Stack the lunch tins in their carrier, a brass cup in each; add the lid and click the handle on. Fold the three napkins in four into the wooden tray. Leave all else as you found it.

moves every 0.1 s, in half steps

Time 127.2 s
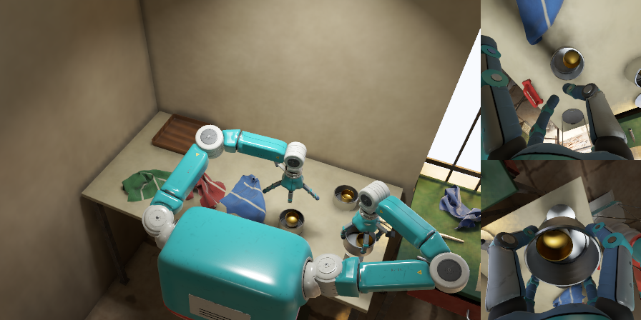C545 R602807472500600500400500507092t500451623i553500623m500556624r447500623e640760411 L548814522500600501516499599013t500513623i596500609m500487623r404500609e477757532

R500504500i464499493r536499493
R500506500i464499493r536499493
R500508500i464499493r536499493
R500508498i464499493r536499493
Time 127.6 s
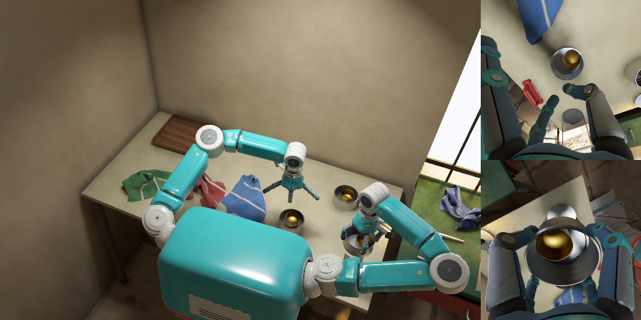C545 R602809473500600500400500507092t500451623i553500623m500556624r447500623e640761410 L548814522500600501516499599013t500513623i596500609m500487623r404500609e477757532

R499508498i464498493r536498493
R499508498i464498493r536498493
R499508498i464498493r536498493
R500508498i464498493r536498493
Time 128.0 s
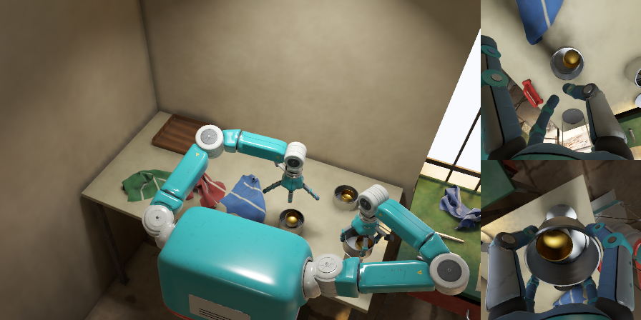C545 R602812472500600500400500507092t500451623i553500623m500556624r447500623e641761410 L548814522500600501516499599013t500513623i596500609m500487623r404500609e477757532

R500508500i464498493r536498493
R500508500i464498493r536498493
R499508498i464498493r536498493
R499508498i464498493r536498493
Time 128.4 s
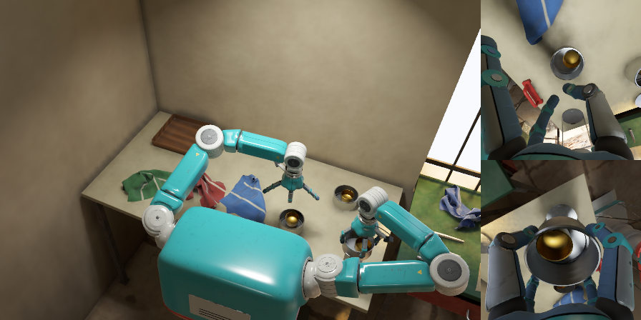C545 R602814472500600500400500507092t500451623i553500623m500556624r447500623e641762410 L548814522500600501516499599013t500513623i596500609m500487623r404500609e477757532

R499506498i464498493r536498493
R500508500i464498493r536498493
R500508500i464498493r536498493
R499508498i464498493r536498493
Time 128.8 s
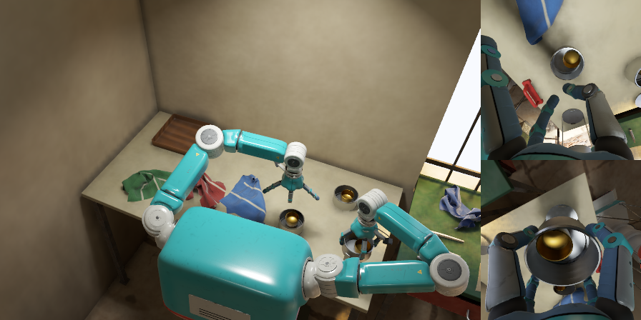C545 R603817473500600500400500507092t500451623i553500623m500556624r447500623e641762410 L548814522500600501516499599013t500513623i596500609m500487623r404500609e477757532

R499508498i464498493r536498493
R500508500i464498493r536498493
R500506500i464498493r536498493
R499506498i464498493r536498493
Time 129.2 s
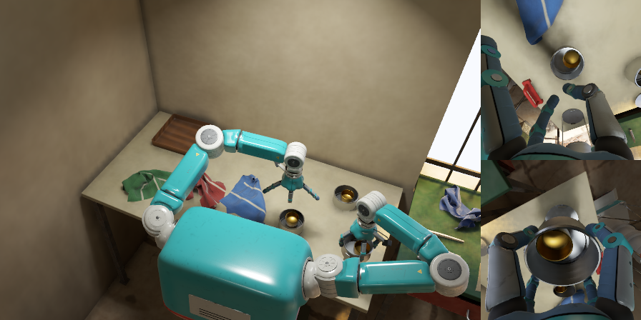C545 R602819473500600500400500507092t500451623i553500623m500556624r447500623e641762411 L548814522500600501516499599013t500513623i596500609m500487623r404500609e477757532

R499508498i464498493r536498493
R500508498i464498493r536498493
R500508500i464498493r536498493
R498508500i464498493r536498493
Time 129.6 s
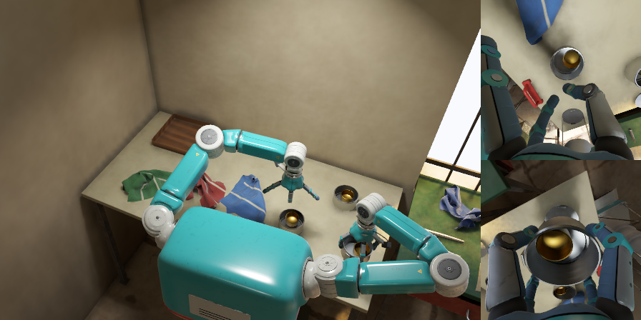C545 R603821473500600500400500507092t500451623i553500623m500556624r447500623e641763411 L548814522500600501516499599013t500513623i596500609m500487623r404500609e477757532

R499508498i464498493r536498493
R499508498i464498493r536498493
R500508498i464498493r536498493
R500508500i464498493r536498493
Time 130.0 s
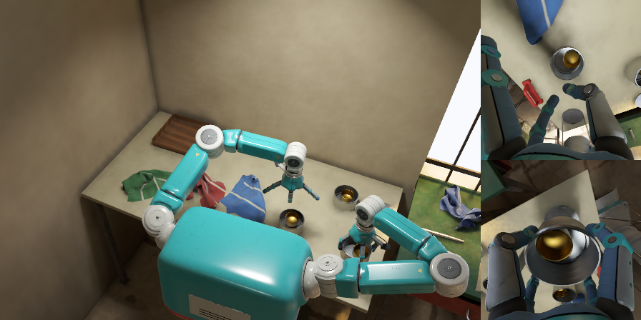C545 R602824472500600500400500507092t500451623i553500623m500556624r447500623e641763411 L548814522500600501516499599013t500513623i596500609m500487623r404500609e477757532

R498508500i464498493r536498493
R499508498i464498493r536498493
R500508498i464498493r536498493
R500508498i464498493r536498493
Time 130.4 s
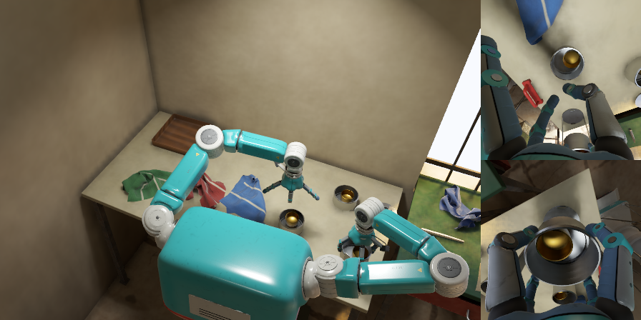C545 R602826473500600500400500507092t500451623i553500623m500556624r447500623e642764412 L548814522500600501516499599013t500513623i596500609m500487623r404500609e477757532

R498506500i464498493r536498493
R500506500i464498493r536498493
R500508500i464498493r536498493e503510505
R500508498i464498493r536498493e503514503
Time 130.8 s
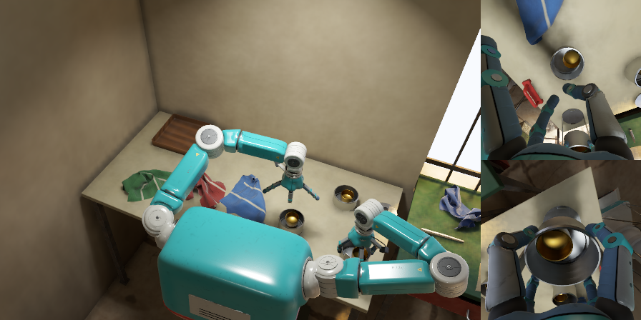C545 R602829473500600500400500507092t500451623i553500623m500556624r447500623e642765412 L548814522500600501516499599013t500513623i596500609m500487623r404500609e477757532

R500508498i464498493r536498493e506520501
R499508498i464498493r536498493e505520503
R499508498i464498493r536498493e503516503
R500508500i464498493r536498493e503512503
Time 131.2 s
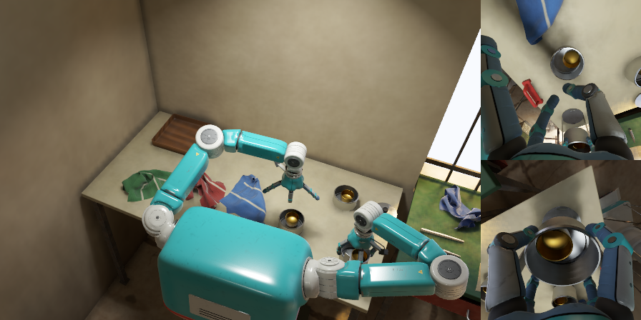C545 R602831473499600500400499507092t500451623i553500623m500556624r447500623e643769413 L548814522500600501516499599013t500513623i596500609m500487623r404500609e477757532

R500508500i464498493r536498493e503512503
R499506498i464498493r536498493e501512504
R499508498i464498493r536498493e504516501
R500508500i464498493r536498493
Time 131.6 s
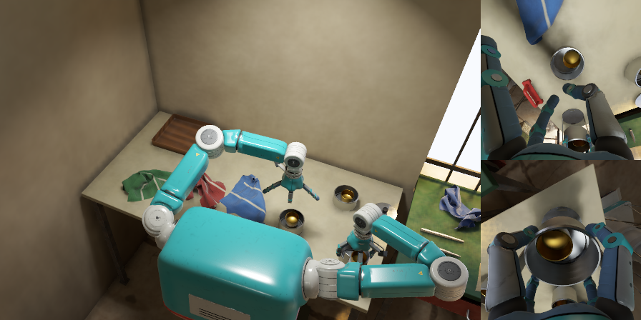C545 R602834473499600500400499507092t500451623i553500623m500556624r447500623e644772413 L548815522500600501516499599013t500513623i596500609m500487623r404500609e477757532

R500508500i464498493r536498493
R499508498i464498493r536498493e501512504
R499508498500500498500i464498493r536498493e503516503
R500504498i464498493r536498493e501512502
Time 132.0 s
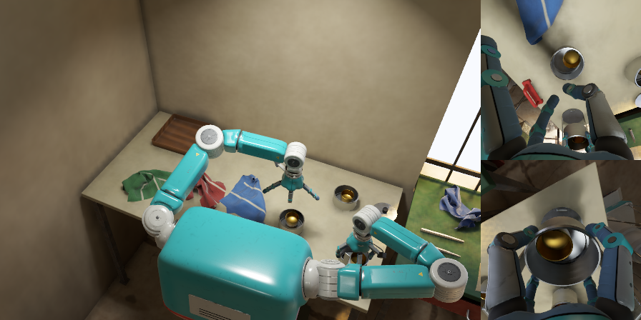C545 R602836473500600500400500507092t500451623i553500623m500556624r447500623e645775414 L548814522500600501516499599013t500513623i596500609m500487623r404500609e477757532

R500502500i464498493r536498493e502506500
Ri464498493r536498493e502504499
Ri464498493r536498493
R499496498i464497493r536497493
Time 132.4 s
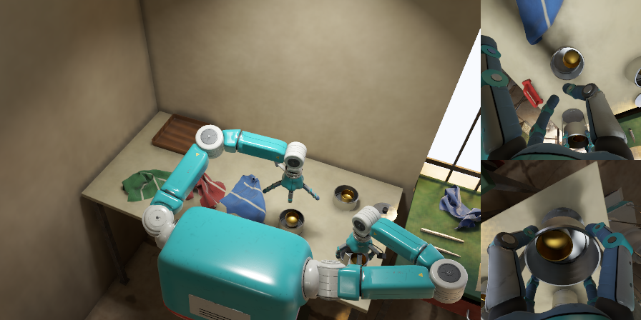C545 R603837473500600501400500507092t500451623i553500623m500556624r447500623e645776414 L548814522500600501516499599013t500513623i596500609m500487623r404500609e477757532

Ri464497493r536497493
Ri464497493r536497493
R500502500i464497493r536497493
R500506500i464497493r536497493
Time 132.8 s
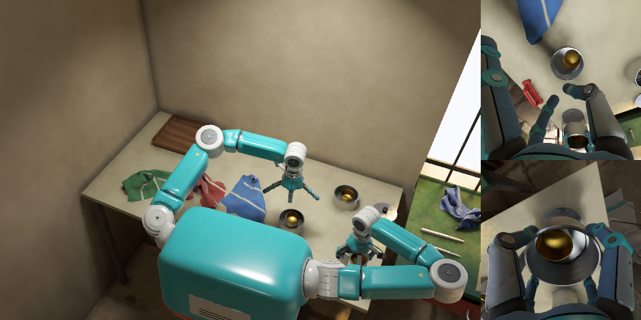C545 R602837473500600501400500507092t500451623i553500623m500556624r447500623e645776414 L548814522500600501516499599013t500513623i596500609m500487623r404500609e477757532

R499508498i464497493r536497493
R499508498i464497493r536497493e501514502
R499508498i464497493r536497493e501514502
R500508498i464497493r536497493e502512499
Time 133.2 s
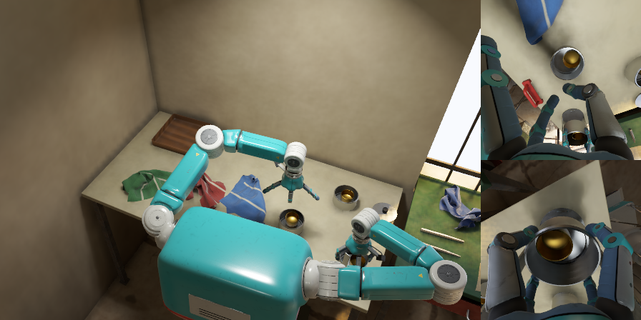C545 R602840473500600500400500507092t500451623i553500623m500556624r447500623e645778414 L548814522500600501516499599013t500513623i596500609m500487623r404500609e477757532

R498506500i464497493r536497493
R498508500i464497493r536497493
R499508498i464497493r536497493
R499508498i464497493r536497493
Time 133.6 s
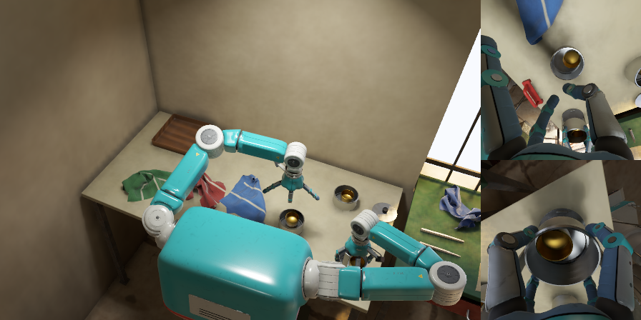C545 R602842473500600500400500507092t500451623i553500623m500556624r447500623e646780415 L548814522500600501516499599013t500513623i596500609m500487623r404500609e477757532

R500508498500498500500i464497493r536497493
R500508498i464497493r536497493
R498508500i464497493r536497493
R498508500i464497493r536497493
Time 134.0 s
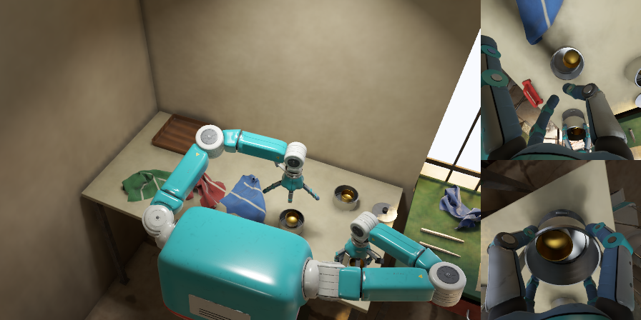C545 R602845472500600500400500506092t500451623i553500623m500556624r447500623e646782415 L548814522500600501516499599013t500513623i596500609m500487623r404500609e477757532

R500508498i464497493r536497493
R500508498i464497493r536497493
R499508498i464497493r536497493
R499508498i464497493r536497493
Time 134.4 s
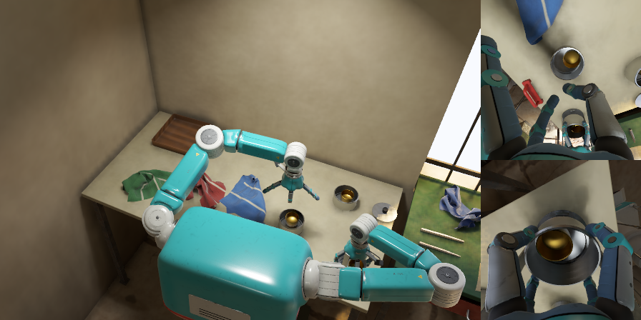C545 R602847472500600500400500506092t500451623i553500623m500556624r447500623e646783415 L548814522500600501516499599013t500513623i596500609m500487623r404500609e477757532

R499506498i464497493r536497493
R500504500i464497493r536497493
R500504500i464497493r536497493
Ri464497493r536497493
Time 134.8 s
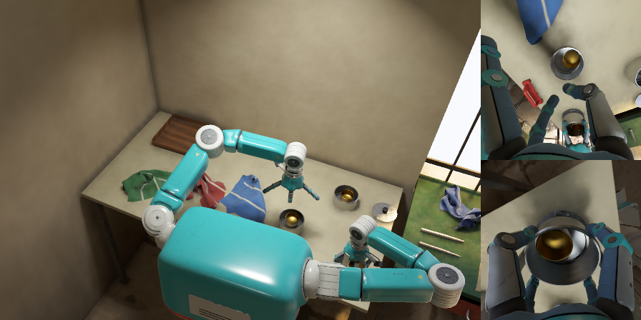C545 R602849472500600500400500506092t500451623i553500623m500556624r447500623e646784415 L548814522500600501516499599013t500513623i596500609m500487623r404500609e477757532

Ri464497493r536497493
Ri464497493r536497493
Ri464497493r536497493
Ri464497493r536497493
Ri464497493r536497493
R500500498i464497493r536497493
R500502498i464497493r536497493
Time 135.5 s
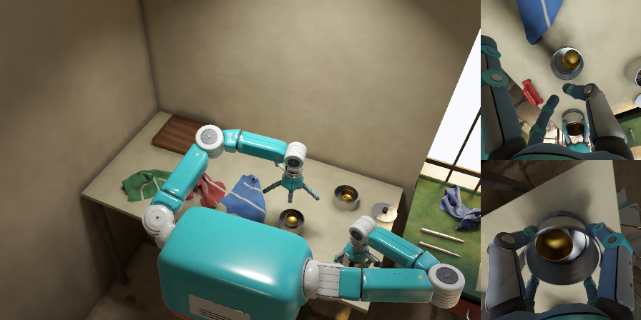C545 R602850472500600500400500506092t500451623i553500623m500556624r447500623e646785415 L548814522500600501516499599013t500513623i596500609m500487623r404500609e477757532

R498502500i464497493r536497493
R498502500i464497493r536497493
R500502500498500500500i464497493r536497493
R500504498i464497493r536497493
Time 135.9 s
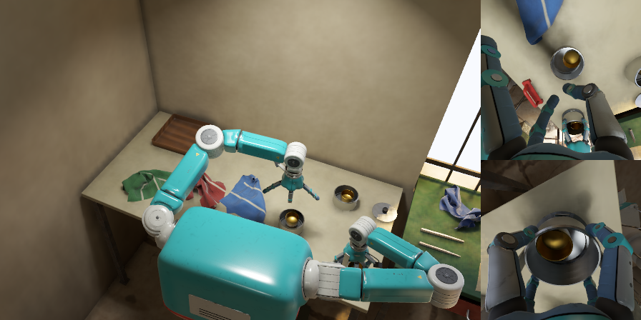C545 R602851472500600500400500506092t500451623i553500623m500556624r447500623e646786416 L548814522500600501516499599013t500513623i596500609m500487623r404500609e477757532

R500504498i464497493r536497493
R500504498i464497493r536497493
R498502500i464497493r536497493
R500496500i464497493r536497493
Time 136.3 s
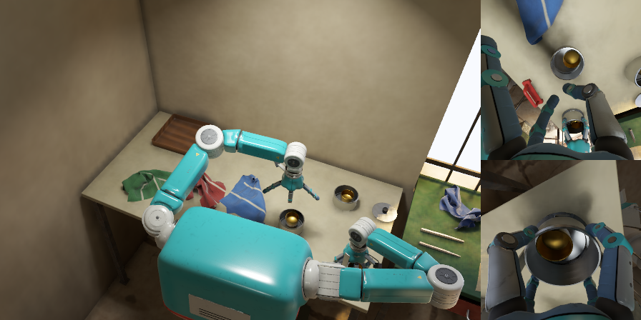C545 R602852472500600500400500506092t500450623i553500623m500556624r447500623e646787416 L548814522500600501516499599013t500513623i596500609m500487623r404500609e477757532

Ri464497494r536497494
Ri464497493m500465495r536497493
R499498498i464497493r536497493
Ri464497493r536497493
Ri464496493r536496493
Ri464496493r536496493
R498498500i464496493r536496493
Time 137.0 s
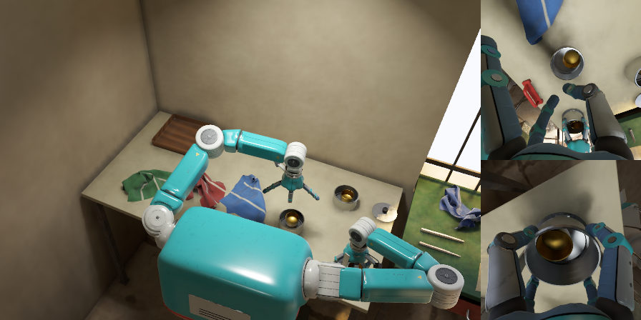C545 R602852472500600500400500506092t500450623i553500623m500556624r447500623e646786416 L548814522500600501516499599013t500513623i596500609m500487623r404500609e477757532

R498500500i464496493r536496493
Ri464496493r536496493
R500502498i464496494r536496494
Ri464496494r536496494
Ri464496494r536496494
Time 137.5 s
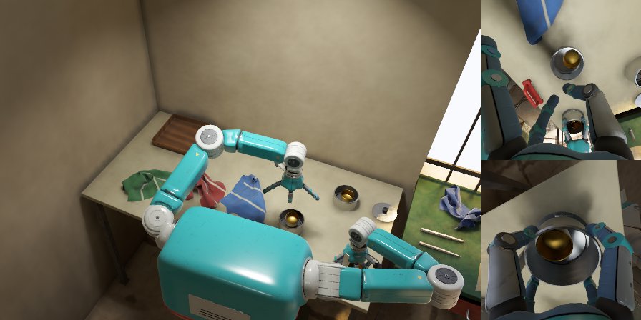C545 R602852472500600500400500506092t500450623i553500623m500556623r447500623e646787416 L548814522500600501516499599013t500513623i596500609m500487623r404500609e477757532

Ri464496494r536496494
Ri464496494r536496494
Ri464496494r536496494
Ri464496494r536496494
Ri464496494r536496494
R498502500i464496494r536496494
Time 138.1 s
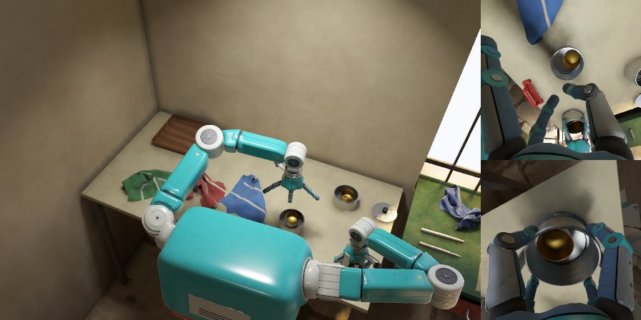C545 R602852472500600500400500506092t500450623i553500623m500556623r448500623e646786416 L548814522500600501516499599013t500513623i596500609m500487623r404500609e477757532

Ri464496494r536496494
Ri464496494r536496494
Ri464496494r536496494
Ri464496494r536496494
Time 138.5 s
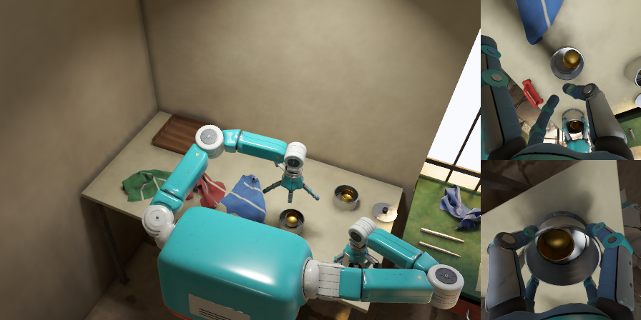C545 R602852472500600500400500506092t500450623i553500623m500556623r448500623e646787416 L548814522500600501516499599013t500513623i596500609m500487623r404500609e477757532

R500502498i464496494r536496494
Ri464496494r536496494
Ri464496494r536496494
Ri464496494r536496494
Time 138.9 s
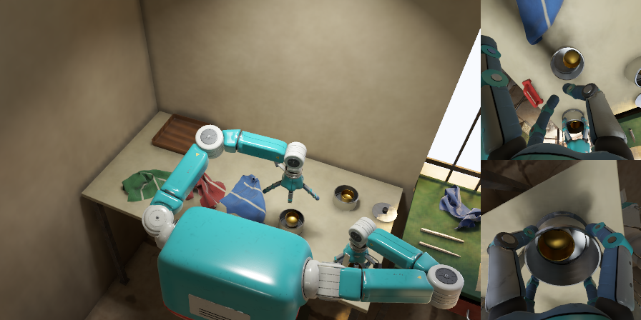C545 R602852472500600500400500506092t500450623i553500623m500556623r447500623e646787416 L548814522500600501516499599013t500513623i596500609m500487623r404500609e477757532

Rt500523497i464496494r536496494
Ri464496494r536496494
Ri464496494r536496494
R500498498i464496494r536496494
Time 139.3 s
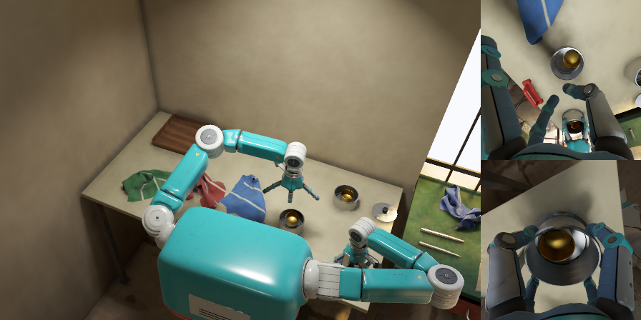C545 R602852472500600500400500506092t500450623i553500623m500556623r448500623e646787416 L548814522500600501516499599013t500513623i596500609m500487623r404500609e477757532

Ri464496494r536496494
R500496498i464496494r536496494
R501496496i464496494r536496494
Ri464496494r536496494
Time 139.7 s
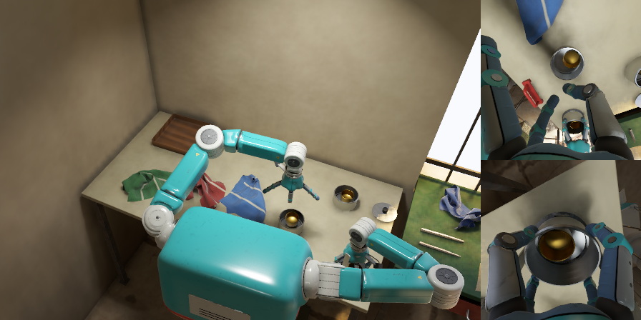C545 R603852472500600499400500506092t500450623i553500623m500556623r447500623e646786415 L548814522500600501516499599013t500513623i596500609m500487623r404500609e477757532

Ri464496494r536496494
Ri464496494r536496494
Ri464496494r536496494
Ri464496494r536496494
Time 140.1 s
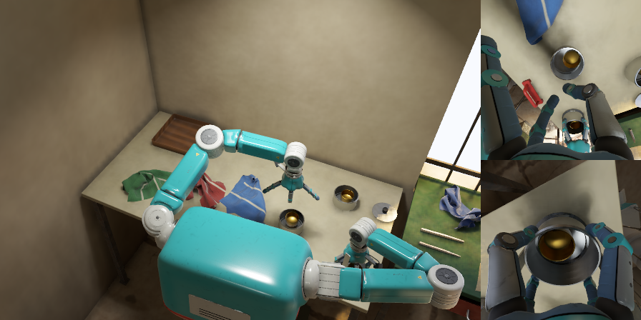C545 R603852472500600499400500506092t500450623i553500623m500556623r447500623e646786415 L548814522500600501516499599013t500513623i596500609m500487623r404500609e477757532

Ri464496494r536496494
Ri464496494r536496494
Ri464496494r536496494
R500498498i464496494r536496494
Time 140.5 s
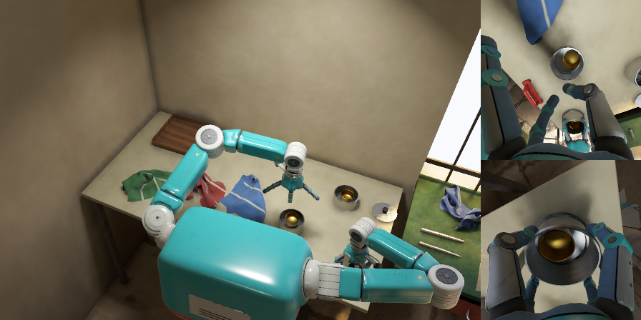C545 R603852472500600499400500506092t500450623i553500623m500556623r447500623e646786415 L548814522500600501516499599013t500513623i596500609m500487623r404500609e477757532

Ri464496494r536496494
Ri464495494r536495494
Ri464495494r536495494
Ri464495494m500466496r536495494
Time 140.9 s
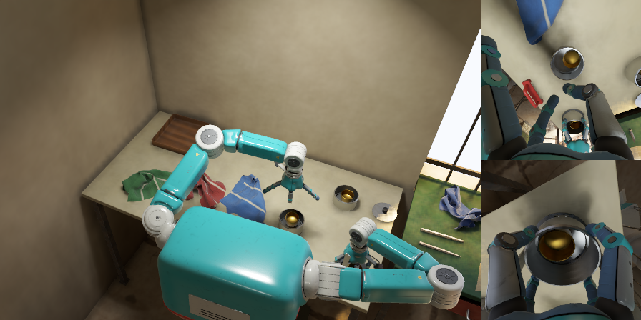C545 R603852472500600500400500506092t500450623i553500623m500556623r447500623e646786415 L548814522500600501516499599013t500513623i596500609m500487623r404500609e477757532

Ri464495494r536495494
R500500498i464495494r536495494
Ri464495494r536495494
R500502498i464495494r536495494
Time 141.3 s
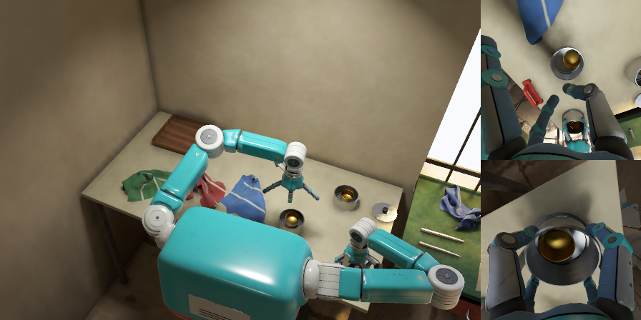C545 R603852472500600500400500506092t500450623i553500623m500556623r447500623e646786415 L548814522500600501516499599013t500513623i596500609m500487623r404500609e477757532

Ri464495494r536495494
Ri464495493r536495493
Ri464495493r536495493
Ri464495493r536495493
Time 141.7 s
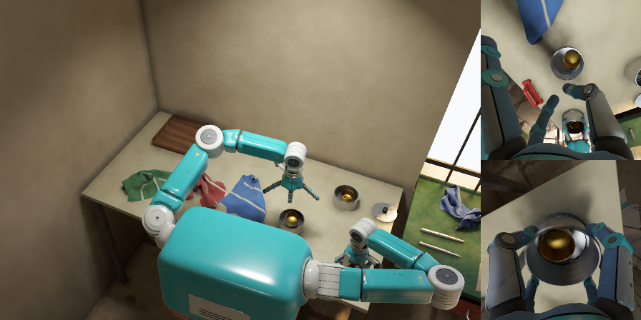C545 R603852472500600500400500506092t500450623i553500623m500556623r447500623e646786415 L548814522500600501516499599013t500513623i596500609m500487623r404500609e477757532

Ri464495493r536495493
Ri464495493r536495493
Ri464495493r536495493
Ri464495493r536495493
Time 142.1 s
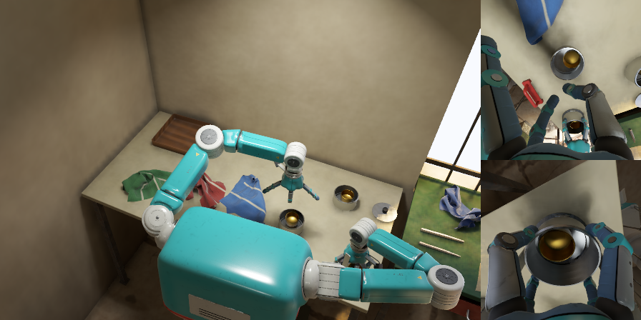C545 R603852472500600500400500506092t500450623i553500623m500556623r447500623e646786415 L548814522500600501516499599013t500513623i596500609m500487623r404500609e477757532

Ri464495493r536495493
Ri464495493r536495493
Ri464495493r536495493
Ri464495493r536495493
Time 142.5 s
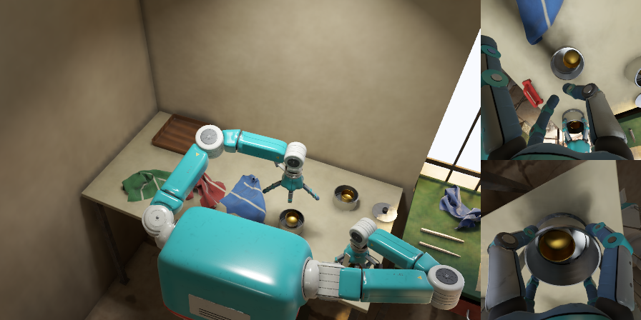C545 R603852472500600500400500506092t500450623i553500623m500556623r447500623e646786415 L548814522500600501516499599013t500513623i596500609m500487623r404500609e477757532

Ri464495493r536495493
Ri464495493r536495493
Ri464495493r536495493
Ri464495493r536495493
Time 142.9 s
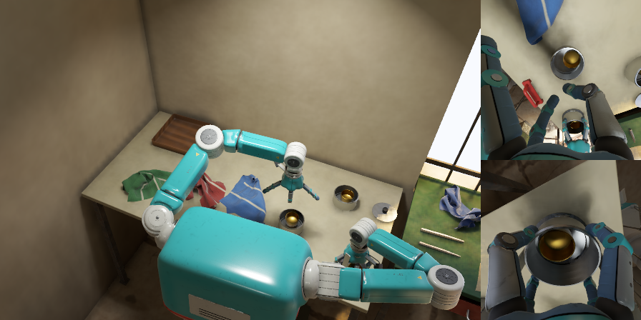C545 R603852472500600500400500506092t500450623i553500623m500556623r447500623e646786415 L548814522500600501516499599013t500513623i596500609m500487623r404500609e477757532

Ri464495493r536495493
Ri464495493r536495493
Ri464495493r536495493
R500498500500500500500i464495493r536495493
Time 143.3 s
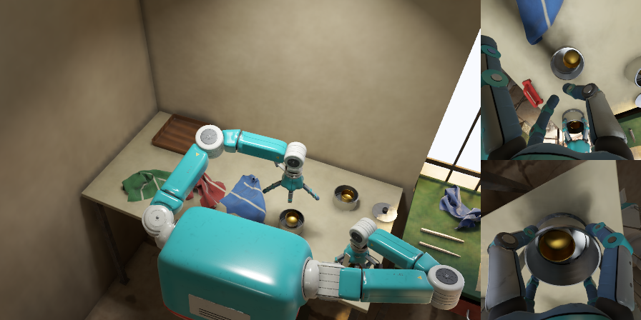C545 R603852472500600500400500506092t500450623i553500623m500556623r447500623e646786415 L548814522500600501516499599013t500513623i596500609m500487623r404500609e477757532

Ri464495493r536495493
R500498498i464495493r536495493
Ri464495493r536495493
Ri464495493r536495493
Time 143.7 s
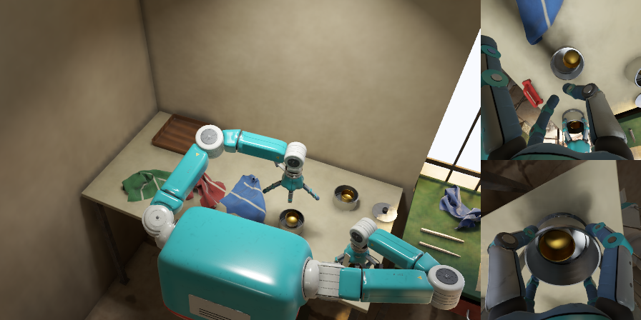C545 R603852472500600500400500506092t500450623i553500623m500556623r447500623e646786415 L548814522500600501516499599013t500513623i596500609m500487623r404500609e477757532

Ri464495493r536495493
Ri464495493r536495493
Rt500524496i464495493r536495493
Ri464495493r536495493
Ri464495493r536495493
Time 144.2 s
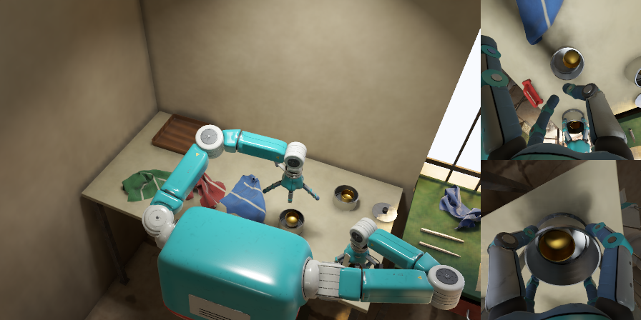C545 R603852472500600500400500506092t500450623i553500623m500556623r447500623e646786415 L548814522500600501516499599013t500513623i596500609m500487623r404500609e477757532

Rt500518498i472497497m500474499r527497497
R498500500t500506500i490499500m500491501r510499500
R498504500t500499500i501500500m500501500r499500500
Rt500498500i502500500m500502500r498500500
Rt500497500i503500500m500503500r497500500
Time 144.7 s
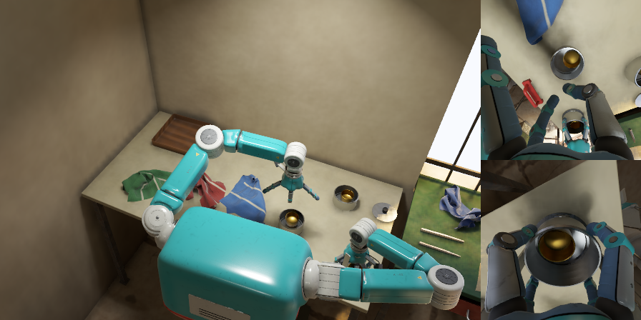C545 R603853472500600500400500506096t500448623i555500623m500558623r445500623e646786415 L548814522500600501516499599013t500513623i596500609m500487623r404500609e477757532

Rt500496500i504500500m500504500r496500500
Rt500487500i511500500m500510500r489500500
Rt500489500i508500500m500507500r492500500
Rm500502500
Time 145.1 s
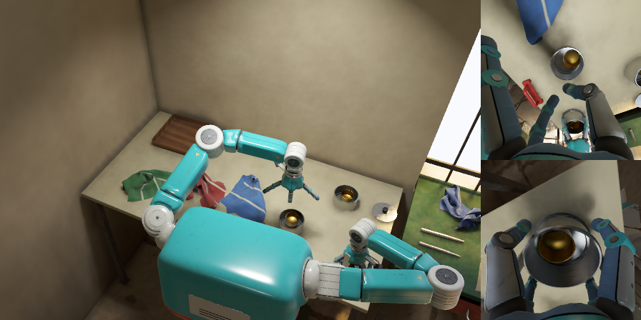C545 R603853472500600500400500506115t500437624i563500623m500566623r437500623e646786415 L548814522500600501516499599013t500513623i596500609m500487623r404500609e477757532

hold
Rr499500500
hold
hold
hold
